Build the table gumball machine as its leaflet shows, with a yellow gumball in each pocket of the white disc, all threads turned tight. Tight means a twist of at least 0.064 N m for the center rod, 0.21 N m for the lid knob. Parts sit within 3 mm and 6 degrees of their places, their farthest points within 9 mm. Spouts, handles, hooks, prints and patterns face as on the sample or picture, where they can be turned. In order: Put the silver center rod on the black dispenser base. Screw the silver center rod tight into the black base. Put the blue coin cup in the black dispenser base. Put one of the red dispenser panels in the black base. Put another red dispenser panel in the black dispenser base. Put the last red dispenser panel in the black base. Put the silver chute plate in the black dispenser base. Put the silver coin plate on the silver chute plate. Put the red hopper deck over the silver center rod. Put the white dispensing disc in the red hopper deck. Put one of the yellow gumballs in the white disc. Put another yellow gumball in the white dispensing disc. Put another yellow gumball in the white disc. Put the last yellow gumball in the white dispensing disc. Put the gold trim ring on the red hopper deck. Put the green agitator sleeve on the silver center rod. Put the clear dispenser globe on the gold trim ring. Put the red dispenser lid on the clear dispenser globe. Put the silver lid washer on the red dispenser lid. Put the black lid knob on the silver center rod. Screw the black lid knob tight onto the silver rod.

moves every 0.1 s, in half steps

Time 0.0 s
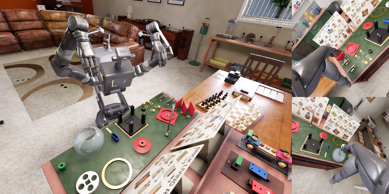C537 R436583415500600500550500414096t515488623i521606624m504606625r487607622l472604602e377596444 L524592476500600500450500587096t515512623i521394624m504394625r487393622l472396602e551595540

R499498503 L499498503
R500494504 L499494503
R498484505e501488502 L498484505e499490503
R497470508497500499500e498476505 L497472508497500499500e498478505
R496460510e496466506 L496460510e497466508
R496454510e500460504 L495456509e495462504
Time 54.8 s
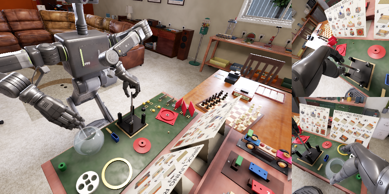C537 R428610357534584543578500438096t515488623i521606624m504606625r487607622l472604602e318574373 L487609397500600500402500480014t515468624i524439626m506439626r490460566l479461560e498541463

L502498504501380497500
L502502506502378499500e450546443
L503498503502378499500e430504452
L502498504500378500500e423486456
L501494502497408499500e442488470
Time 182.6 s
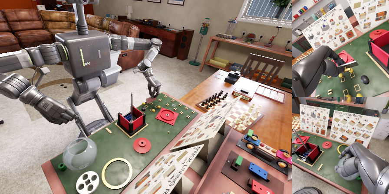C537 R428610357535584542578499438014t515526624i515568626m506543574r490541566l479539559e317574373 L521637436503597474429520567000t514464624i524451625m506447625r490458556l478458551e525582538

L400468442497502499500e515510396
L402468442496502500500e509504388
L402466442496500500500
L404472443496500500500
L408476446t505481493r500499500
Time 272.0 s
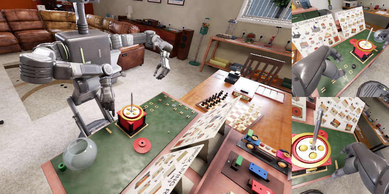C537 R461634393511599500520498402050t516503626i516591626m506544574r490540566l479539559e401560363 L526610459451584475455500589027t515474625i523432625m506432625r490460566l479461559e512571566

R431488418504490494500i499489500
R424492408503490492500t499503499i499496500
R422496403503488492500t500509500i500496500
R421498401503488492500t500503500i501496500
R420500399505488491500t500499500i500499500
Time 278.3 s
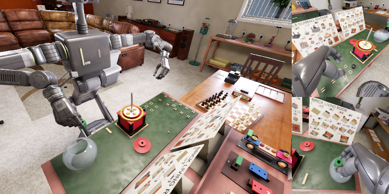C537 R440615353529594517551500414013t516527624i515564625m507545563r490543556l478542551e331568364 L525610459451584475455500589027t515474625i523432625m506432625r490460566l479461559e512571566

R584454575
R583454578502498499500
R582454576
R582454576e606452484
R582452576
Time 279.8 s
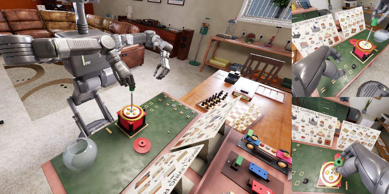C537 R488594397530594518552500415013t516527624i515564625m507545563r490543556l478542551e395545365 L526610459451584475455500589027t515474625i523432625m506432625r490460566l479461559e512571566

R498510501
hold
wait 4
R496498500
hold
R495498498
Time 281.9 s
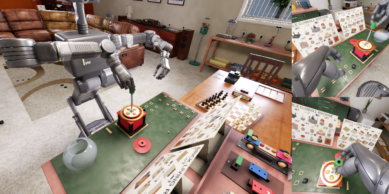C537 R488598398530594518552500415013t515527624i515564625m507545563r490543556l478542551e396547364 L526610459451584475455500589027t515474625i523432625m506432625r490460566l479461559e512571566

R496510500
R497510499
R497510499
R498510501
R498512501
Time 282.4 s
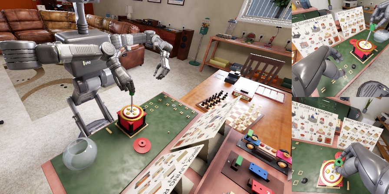C537 R488601398530594518552500415013t515527624i515564625m507545563r490543556l478542551e396549364 L526610459451584475455500589027t515474625i523432625m506432625r490460566l479461559e512571566

R497512499
R497510499
R497508499
hold
R496502502
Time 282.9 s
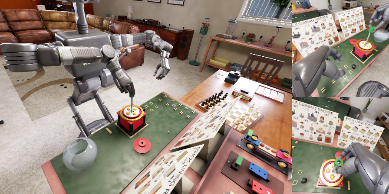C537 R488604398530594518552500415013t515527624i515564625m507545563r490543556l478542551e397550363 L526610459451584475455500589027t515474625i523432625m506432625r490460566l479461559e512571566

hold
R497498499501500502500
R497498499
hold
hold
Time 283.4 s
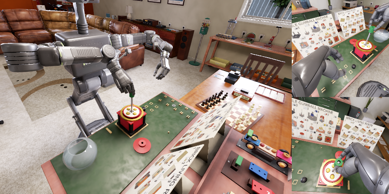C537 R488604398529594518552500415013t515527624i515564625m507545563r490543556l478542551e397550363 L526610459451584475455500589027t515474625i523432625m506432625r490460566l479461559e512571566

R497508499
R497520499
R497542499
R497558499501500497500
R496570500
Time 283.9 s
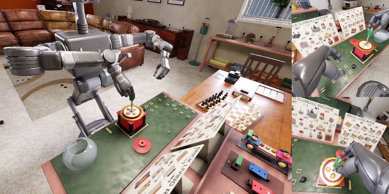C537 R488611398529594518552500415013t515527624i515564625m507545563r490543556l478542551e398554363 L526610459451584475455500589027t515474625i523432625m506432625r490460566l479461559e512571566

R496574500e514538498
R498574501
R498570501
R498556501
R497542499
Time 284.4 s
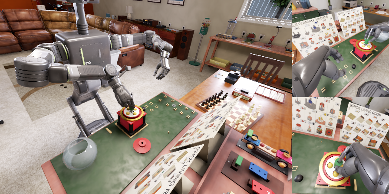C537 R488629398530594519552500415013t515527624i515564625m507545563r490543556l478542551e400564362 L526610459451584475455500589027t515474625i523432625m506432625r490460566l479461559e512571566

R497522499
R497510499
R498502501
hold
hold
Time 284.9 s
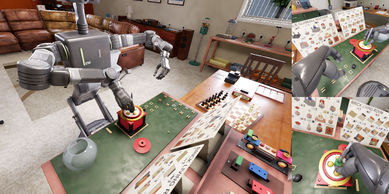C537 R488632398530594519552500415013t515527624i515564625m507545563r490543556l478542551e401566362 L526610459451584475455500589027t515474625i523432625m506432625r490460566l479461559e512571566

R496498500t501508498i501492498
R496496500t500503500i500497500
Rt500499500i500501500
Rt500499500i500501500
Rt500498500i500501500
Rt500498500i500502500
R497494499t500497500i500503500
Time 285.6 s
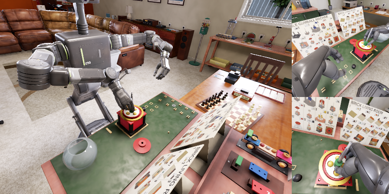C537 R488632398530594519552500415017t515524624i515567626m507545563r490543556l478542551e401566362 L526610459451584475455500589027t515474625i523432625m506432625r490460566l479461559e512571566

R495490498t500498500i500504500m500499502r500499501l500499501
R491484495i500504500m500499505r500499502
R490480491501500502500m500498507r500498506l501498505
R487476479502500506500m499499507r500499504l501499504
R489478468503498512500m499500506r500498504l501499506
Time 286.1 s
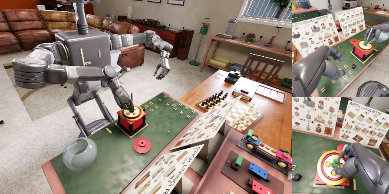C537 R486628396528594519552502415020t515522624i515572626m507543570r490541561l479540555e398563361 L526610459451584475455500589027t515474625i523432625m506432625r490460566l479461559e512571566

R498490453505498522500m500500502r500498503l500499504
R513500444505496528500m500500502r500499503
R537514443508496534500r500500502l500500502
R558522447508494536500
R570528455508494536500m500501501r500501501
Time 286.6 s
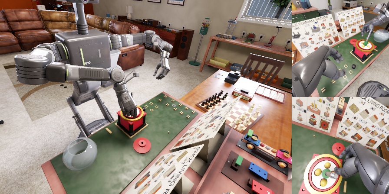C537 R491630384505597525553519417020t515522624i515572626m506543574r490539564l478539559e403561363 L525610459451584475455500589027t515474625i523432625m506432625r490460566l479461559e512571566

R572530459508496534500r500501501
R561530465505496528500r500501501
R546530474504498520500
R523526484502498510500
R510522492500500504500
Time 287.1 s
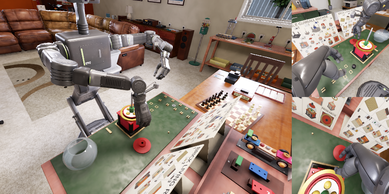C537 R504638377483594530550534420021t515522624i515572626m506544574r490540566l478539560e422568374 L526610459451584475455500589027t515474625i523432625m506432625r490460566l479461559e512571566

R500516496
R497510499
hold
hold
R497498499
hold
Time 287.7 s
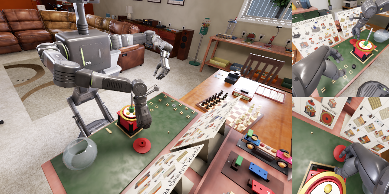C537 R505640377482594529549534420021t515522624i515572626m506544574r490540566l478539560e423570375 L526610459451584475455500589027t515474625i523432625m506432625r490460566l479461559e512571566

hold
R500498504
R504498509
R504498514
R501498513
R495498509
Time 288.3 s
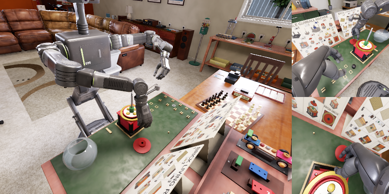C537 R506640379482594529549534420021t515522624i515572626m506544574r490540566l478539560e424570376 L526610459451584475455500589027t515474625i523432625m506432625r490460566l479461559e512571566

R493498505
hold
hold
hold
R497498497
R495498493
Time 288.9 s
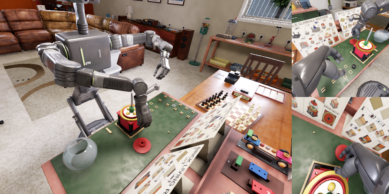C537 R505640379482594529549534420021t515522624i515572626m506544574r490540566l478539560e423570376 L526610459451584475455500589027t515474625i523432625m506432625r490460566l479461559e512571566

R494498496
R494498500
hold
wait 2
R497496497
R496496495
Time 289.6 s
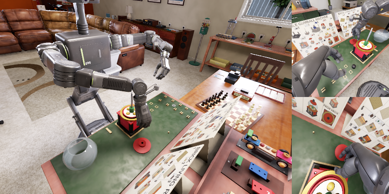C537 R505640379482594529549534420021t515522624i515572626m506544574r490540566l478539560e423570375 L526610459451584475455500589027t515474625i523432625m506432625r490460566l479461559e512571566

hold
R496498500
hold
R496498502
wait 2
R497498499
hold
R497498499
hold
R496498502
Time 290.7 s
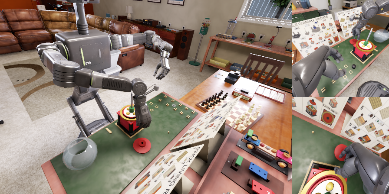C537 R504640378482594529549534420021t515522624i515572626m506544574r490540566l478539560e422570375 L526610459451584475455500589027t515474625i523432625m506432625r490460566l479461559e512571566

hold
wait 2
R500498500
R502498499
R501498502
R497498503
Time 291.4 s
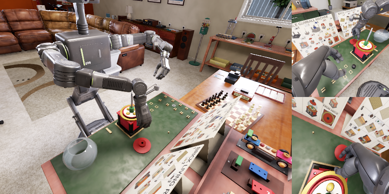C537 R505640378482594529549534420021t515522624i515572626m506544574r490540566l478539560e423570375 L526610459451584475455500589027t515474625i523432625m506432625r490460566l479461559e512571566

hold
R496496500
hold
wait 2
R500498500
R503498501
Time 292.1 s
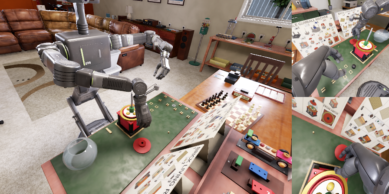C537 R505640379482594529549534420021t515522624i515572626m506544574r490540566l478539560e423570375 L526610459451584475455500589027t515474625i523432625m506432625r490460566l479461559e512571566

R501498502
R497498503
hold
hold
hold
R497498497
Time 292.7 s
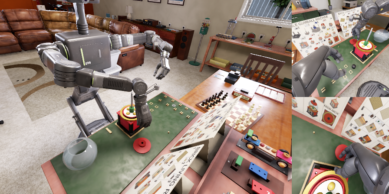C537 R505640379482594529549534420021t515522624i515572626m506544574r490540566l478539560e423570375 L526610459451584475455500589027t515474625i523432625m506432625r490460566l479461559e512571566

R498498494
R497498497
R496498500
R494498502
hold
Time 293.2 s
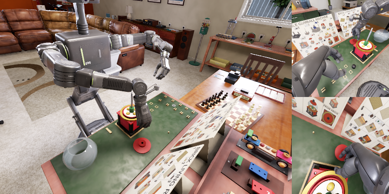C537 R505640379482594529549534420021t515522624i515572626m506544574r490540566l478539560e423570375 L526610459451584475455500589027t515474625i523432625m506432625r490460566l479461559e512571566

hold
hold
hold
R496498502
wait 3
R497494499
R499490498
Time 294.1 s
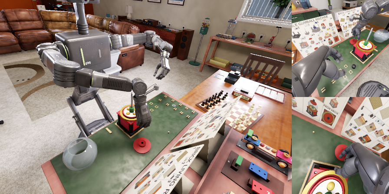C537 R505640379482594529549534420021t515522624i515572626m506544574r490540566l478539560e423570375 L526610459451584475455500589027t515474625i523432625m506432625r490460566l479461559e512571566

R500482496
R502478495
R497476493499502498500
R492480492497504499500
R489488494497504497500
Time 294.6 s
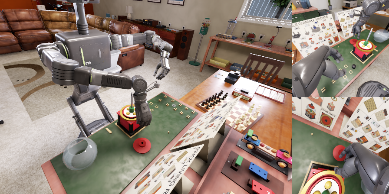C537 R505636377483594528548533419021t515522624i515572626m506544574r490540566l478539560e422567375 L526610459451584475455500589027t515474625i523432625m506432625r490460566l479461559e512571566

R487496495497504497500
hold
R493498499
hold
hold
hold
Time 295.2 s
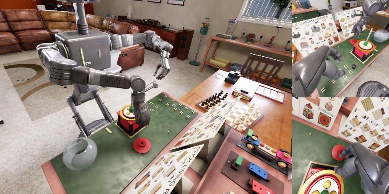C537 R503636377485595528547531418021t515522624i515572626m506544574r490540566l478539560e421567373 L526610459451584475455500589027t515474625i523432625m506432625r490460566l479461559e512571566

Rt500498500i500502500
Rt500491502i501510502m499501510
Rt500480502i503521502m498514535
Rt500474500i507526499m499536547
Rt500475497i506520497m499557536
Ri505512497m502543515
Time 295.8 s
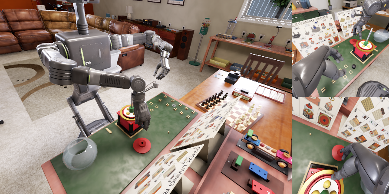C537 R503636377485595528547531418079t515495625i521599626m504579624r490540566l478539560e421567373 L526610459451584475455500589027t515474625i523432625m506432625r490460566l479461559e512571566

Rm502527502
Rm501511499
hold
R495496498497502499500t500505501i500494501m500492500
R490494496496504500500t500511501i500488501m500488500
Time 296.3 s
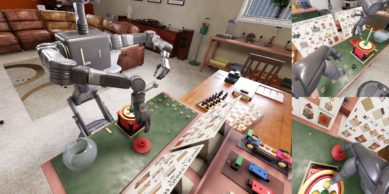C537 R503636377485595527547531417096t515489623i523604625m506604625r490540566l478539560e421567373 L526610459451584475455500589027t515474625i523432625m506432625r490460566l479461559e512571566

R479492491492508497500t500513501i500488500m500488500
R469488487491512493500t500513500i501489500m500488500e474472485
R455484480485518491500t500512500i501488500m500488500e463468479
R444480476481524491500t500513500i500487500m500488500
R436480473478526490500t500513500i500488500m500488500
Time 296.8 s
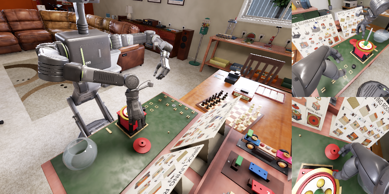C537 R496633373493598519538520410058t515510624i524582625m506583625r490540566l478539560e414561369 L526610459451584475455500589027t515474625i523432625m506432625r490460566l479461559e512571566

R432478472477528488500t500511500i500488500m500488500
R428482469476530489500t500510500i500495500m500495500
R428484469475530487500t500502500i500495500m500495500
R428488469475530487500t500503500
R427492472476530489500t500501500i500498500m500498500
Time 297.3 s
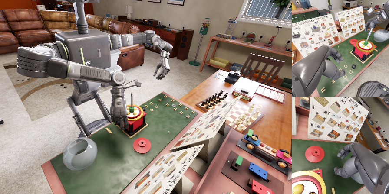C537 R480629365506600498515497401035t515521624i524571625m506571625r490540566l478539560e402555364 L526610459451584475455500589027t515474625i523432625m506432625r490460566l479461559e512571566

R427496472476530489500t501507499i499497499m500497499r500500499l500500498
R427498470474530489500t500501500i500499500m500499500r500500501l501500500
R427498470473530488500m500501500r500500501
R427498472475530487500i500501500m500501500l500500501
R427500472475532487500
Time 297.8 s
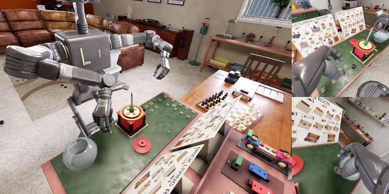C537 R463629356513596474489476404031t515524624i524569625m506570625r490540566l479539560e396555362 L526610459451584475455500589027t515474625i523432625m506432625r490460566l479461559e512571566

R428500469476532489500
R428500469476530489500e487506495
R428500469476530489500
R429500471475530487500
R429504471473530488500
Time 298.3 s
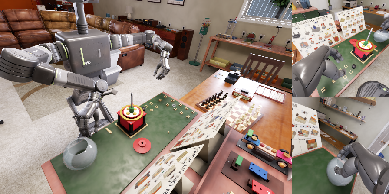C537 R447629349514588454464461415032t515523624i523570625m506570625r490540566l479539560e392557360 L526610459451584475455500589027t515474625i523432625m506432625r490460566l479461559e512571566

R431508470474530489500
R433512470476530489500e493520494
R437516470478528490500e503510501
R444520471481522491500e510504502
R457522475486518493500e510510502
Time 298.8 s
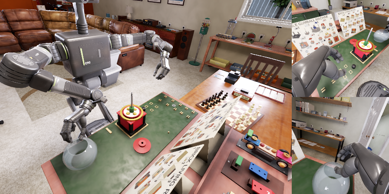C537 R430632340508574433441450437032t515523624i523570625m506570625r490540566l479539560e391561359 L525610459451584475455500589027t515474625i523432625m506432625r490460566l479461559e512571566

R467522479489512494500e504510498
R478520483494508496500e501514497 Le502500499
R486514487497504499500
R493504490
R496504495
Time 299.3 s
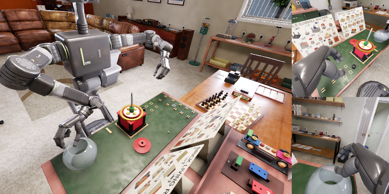C537 R425636336506570429435448444032t515523624i523570625m506570625r490540566l479539560e391563358 L526610459451584475455500589027t515474625i523432625m506432625r490460566l479461559e512571566

hold
hold
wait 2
R497502497t500503500i500499500m500498500
R494508492t500505500i500496500m500496500
R491516484t500505500m500496500
